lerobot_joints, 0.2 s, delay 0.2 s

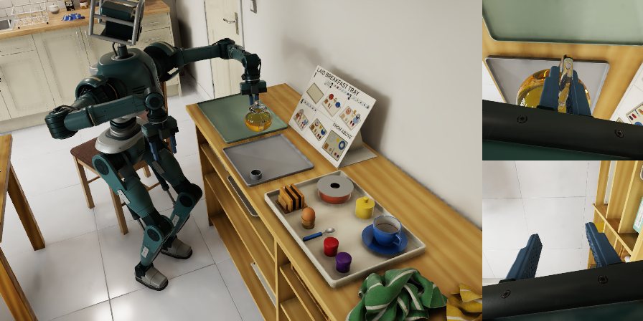R joints 118 66 -104 106 -76 97 -110, 422 -326 207, 1 0 -100, 50 87 1, 58. L joints 89 49 -83 95 92 -85 -8, 514 217 134, 12 -17 -98, 81 59 0, 10. Torso joints 381. Base. Camera 1252 -1312 976, -40 74 -55, 90 44 -6
{"right_j1.pos": 117.8, "right_j2.pos": 65.7, "right_j3.pos": -104.0, "right_j4.pos": 106.4, "right_j5.pos": -76.2, "right_j6.pos": 97.2, "right_j7.pos": -109.8, "right_grip.pos": 53, "left_j1.pos": 89.2, "left_j2.pos": 49.4, "left_j3.pos": -83.2, "left_j4.pos": 95.2, "left_j5.pos": 91.9, "left_j6.pos": -84.6, "left_j7.pos": -8.2, "left_grip.pos": 9, "t1.pos": 381.1, "forward.pos": 0.0, "left.pos": 0.0, "turn_left.pos": 0.0}

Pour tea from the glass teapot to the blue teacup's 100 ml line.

{"right_j1.pos": 117.9, "right_j2.pos": 65.8, "right_j3.pos": -104.0, "right_j4.pos": 106.5, "right_j5.pos": -76.2, "right_j6.pos": 97.2, "right_j7.pos": -109.8, "right_grip.pos": 53, "left_j1.pos": 90.3, "left_j2.pos": 37.9, "left_j3.pos": -83.7, "left_j4.pos": 92.7, "left_j5.pos": 91.2, "left_j6.pos": -83.2, "left_j7.pos": -1.8, "left_grip.pos": 0, "t1.pos": 381.3, "forward.pos": 0.1, "left.pos": -0.1, "turn_left.pos": 0.0}
